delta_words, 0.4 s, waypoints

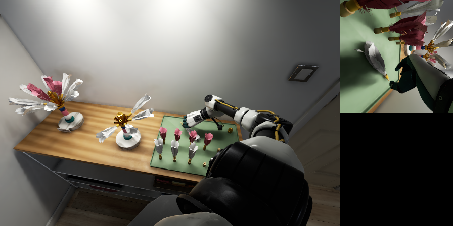R 106 690 573, -34 77 53, -82 3 -57, 21, tips 15 21 124, 15 72 125, 6 43 74, -10 40 66, -21 39 59. Base. Head -46 46. Camera 1552, 0 72 69, 100 0 0

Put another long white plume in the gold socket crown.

R left 6 up 1 away 6 tipaway 6 tipleft 7 open 1t500500500i500500500m500500500r500500500l500500500 B500500500
